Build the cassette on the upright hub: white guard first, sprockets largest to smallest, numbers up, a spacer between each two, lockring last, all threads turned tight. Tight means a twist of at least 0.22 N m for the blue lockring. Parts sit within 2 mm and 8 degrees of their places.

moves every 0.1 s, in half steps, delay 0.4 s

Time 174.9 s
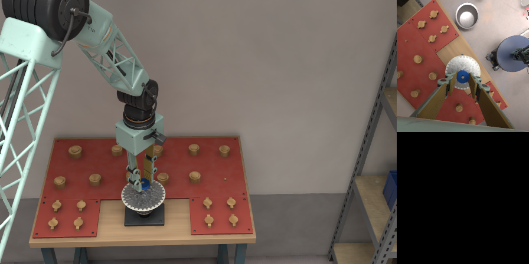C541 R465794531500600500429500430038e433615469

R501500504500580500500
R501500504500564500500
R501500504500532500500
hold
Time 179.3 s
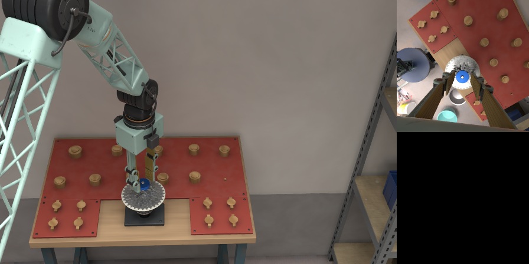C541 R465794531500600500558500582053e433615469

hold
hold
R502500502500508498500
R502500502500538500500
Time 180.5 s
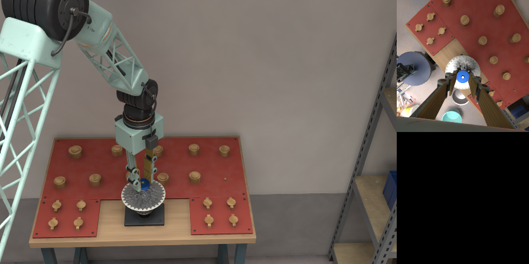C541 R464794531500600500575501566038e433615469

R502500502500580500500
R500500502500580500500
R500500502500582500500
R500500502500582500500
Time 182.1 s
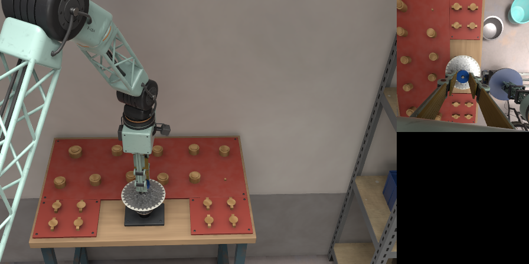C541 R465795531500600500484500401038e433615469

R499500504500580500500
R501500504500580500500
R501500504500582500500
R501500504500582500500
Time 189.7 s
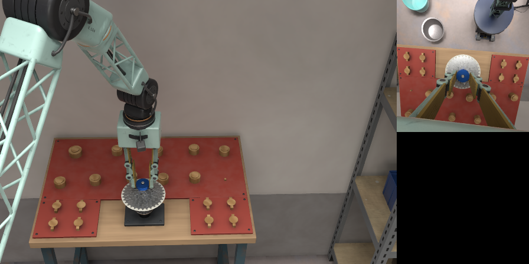C541 R464795532500600499400500506042e432615470

hold
hold
hold
R498498500500502500520
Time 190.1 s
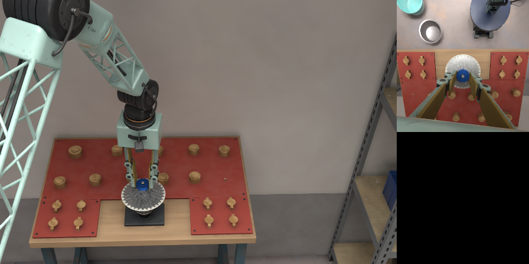C541 R465795532500600500401500510041e433615469

R500486500
R500470500
R498446498
R497426493
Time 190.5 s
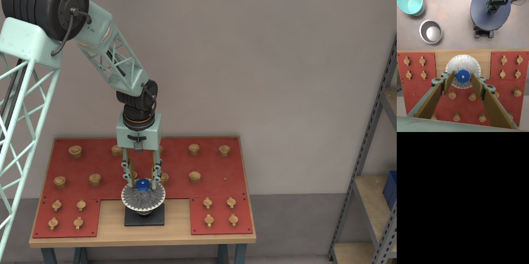C541 R465795531500600500401500511062e432615469

R490414478
R485414464
R482428460
R483448462
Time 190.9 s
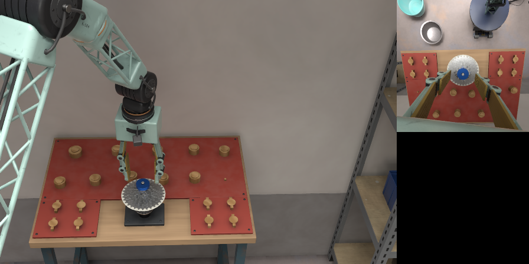C541 R464786531500600501401500512079e430611465

R488468469
R492480480
R496492491
hold
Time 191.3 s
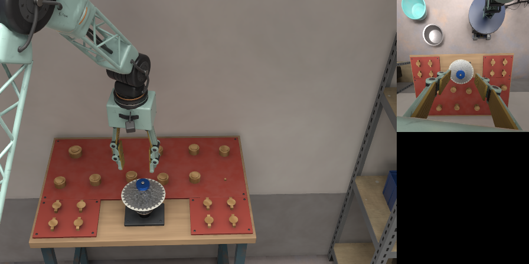C541 R461768524501600502401501512079e423601450

hold
hold
hold
hold
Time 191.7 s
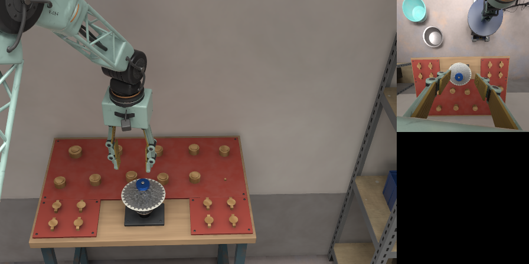C541 R459765520501600501401500512079e420597445

hold
hold
hold
hold
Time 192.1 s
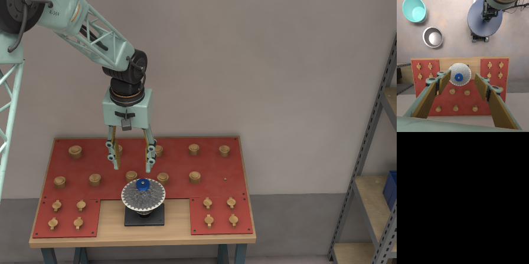C541 R459765520500600500401500512079e420597445

hold
hold
hold
hold
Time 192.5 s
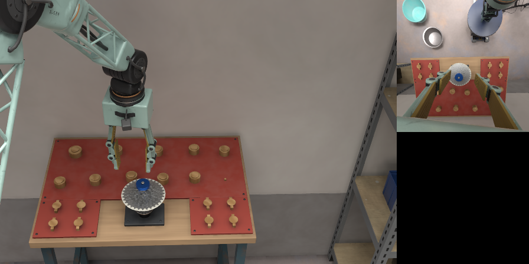C541 R459765520500600500401500512079e420597445

hold
hold
hold
hold
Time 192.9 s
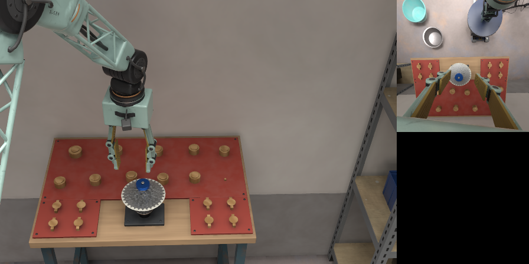C541 R459765520500600500401500512079e420597445

done
